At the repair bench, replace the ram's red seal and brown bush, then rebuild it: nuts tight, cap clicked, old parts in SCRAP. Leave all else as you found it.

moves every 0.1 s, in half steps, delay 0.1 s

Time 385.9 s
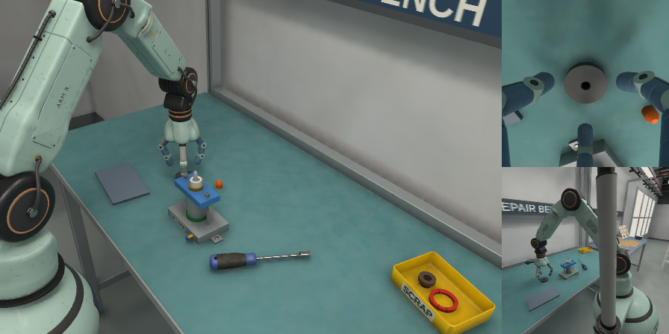C534 R461672504500600501593500464069t500457646i537521646m463521646e435548447

hold
R500508500
R503520501
R503528501
R500530500
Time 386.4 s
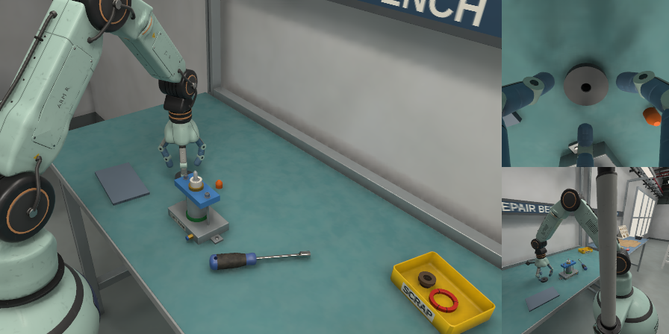C534 R461673504500600501593500464069t500457646i537521646m463521646e435549448

R499528498
R500522500
R500512500
hold
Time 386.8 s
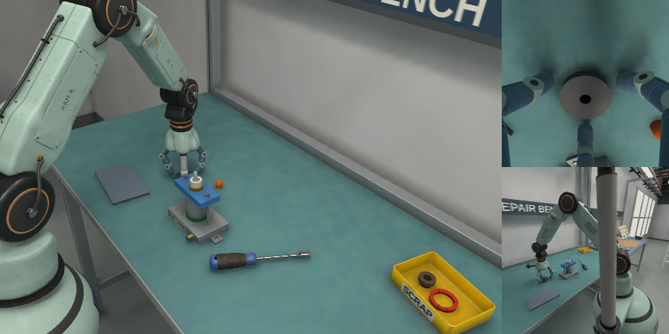C534 R461679504500600501593500464069t500457646i537521646m463521646e437552451

hold
hold
Rt500511500i490494500m510494500
hold
Rt500511500i490494500m509495500
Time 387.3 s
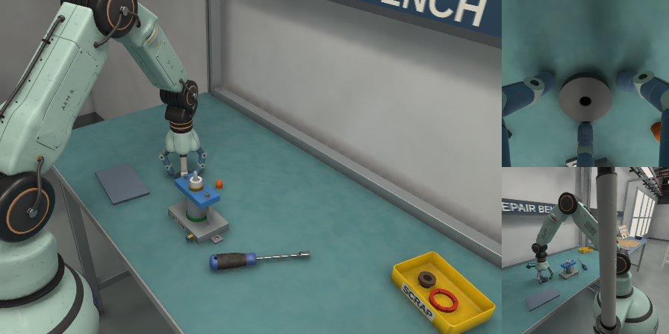C534 R461680504500600501593500464065t500460646i535520646m465520646e437553451

Rt500503499i495497499m505497499
Rt500508497i489494496m511494496
Rt500514495i482490492m518490492
R500492500m518490492
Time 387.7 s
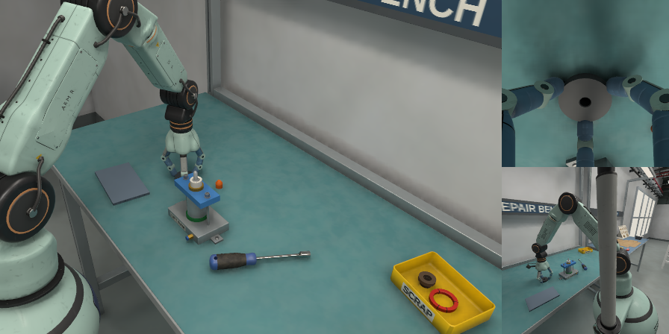C534 R461680504500600501593500464048t500468646i527516646m472516646e437553451

R500478500m518490493
R499460498
R501442497
R504426489
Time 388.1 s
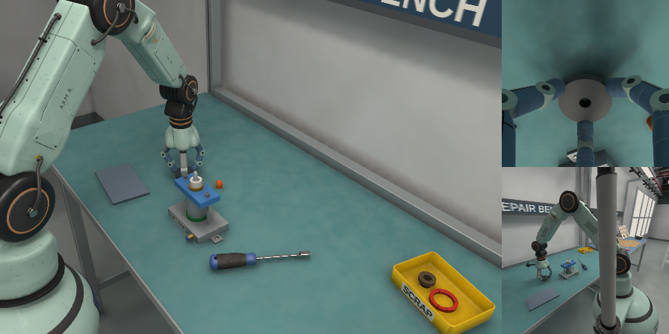C534 R461675504500600501593500464046t500469646i527515645m473515646e435550449

R506414481
R509408469
R512412456
R516424443
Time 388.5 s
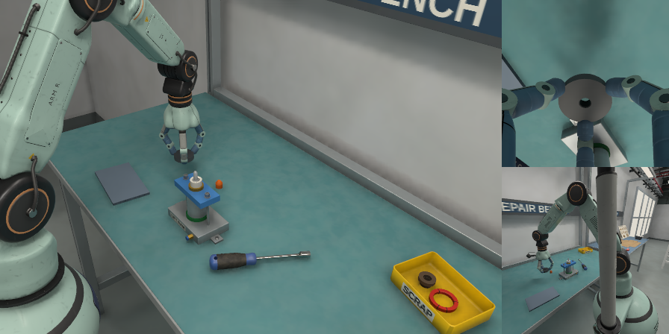C534 R462660501500600501593500464046t500469646i527515645m473515646e431541438

R523436429
R525448421
R525460416
R524470417
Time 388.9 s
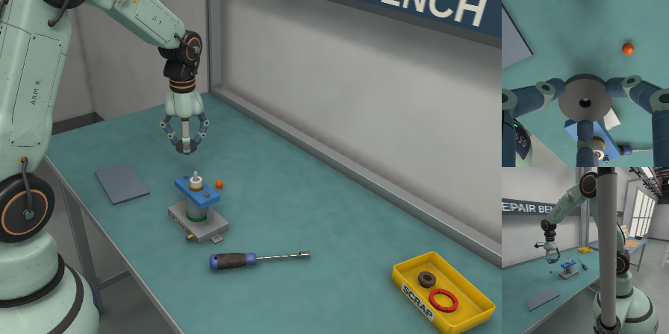C534 R467643485500600502593500464046t500469646i527515645m473515646e427533424

R523474424
R520478432
R519484439
R516492447
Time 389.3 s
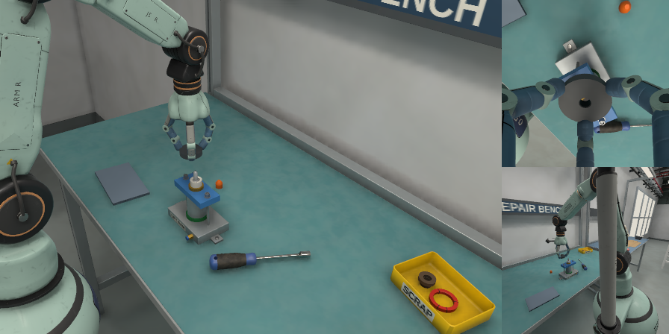C534 R472637469500600502593500464046t500469646i527515645m473515646e422529413

R514502455
R511512468
R506520481
R503518492
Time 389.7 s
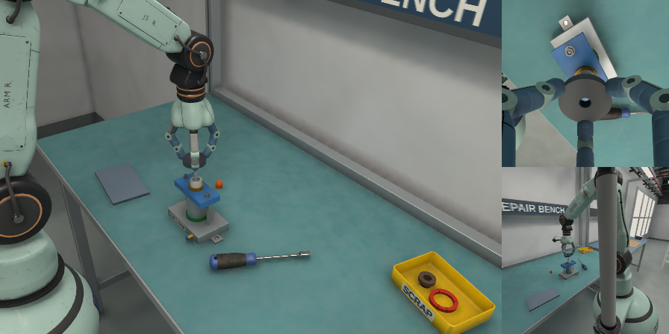C534 R475637459500600501593500464046t500469646i527515645m473515646e420527409

hold
hold
hold
R501508502
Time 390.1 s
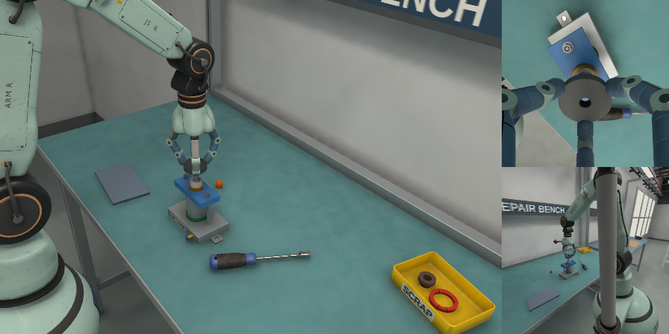C534 R475639458500600501593500464046t500469646i527515645m473515646e421528410

R501516502499500503500
R501522502
R500524500
R500522500
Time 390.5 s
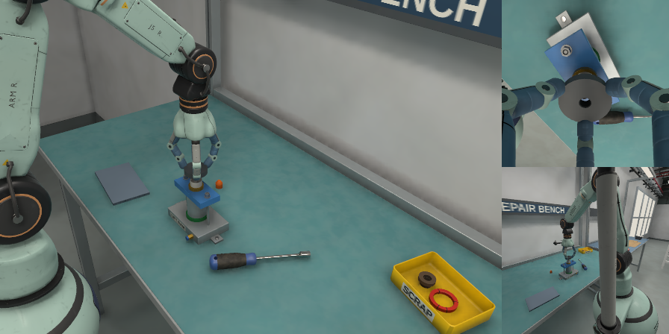C534 R476642458499600501593501464046t500469646i527515645m473515646e423529411

R500520500
R500516500i483492494m517489493
R500512500
R500508500
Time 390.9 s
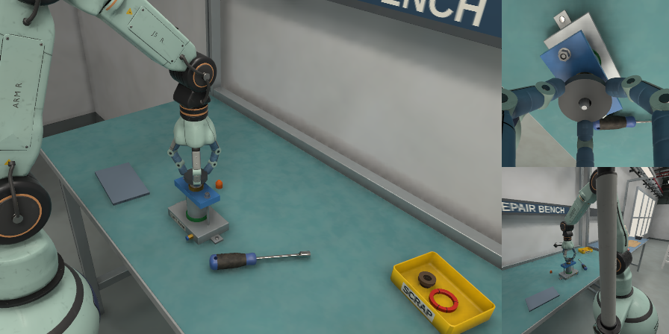C534 R476647458499600500593501464046t500469646i527515645m473515646e425529413

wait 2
Rt500507498i492496497m509495497
Rt500500499i499500500m501500500
Rt500498500i502501500m498501500
Rt500496500i503502500m497502500
Rt500491500i508505500m493504500
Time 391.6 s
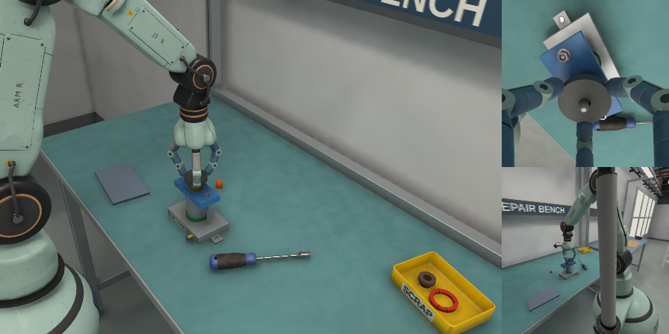C534 R476647458499600501593501464049t500467645i527516646m471516646e426530414

Rt500491501i508505501m493505501
Rt500494501i506503501
hold
hold
